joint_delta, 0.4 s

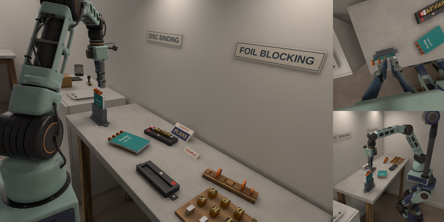R joints -50 29 9 74 -9 75 55, 366 460 214, 10 0 -99, 8 -100 0, 13. Torso joints 260. Base. Camera 13 -504 491, 59 72 -37, 80 -60 10

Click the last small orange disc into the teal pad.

R604404488646529448375500 B500500500
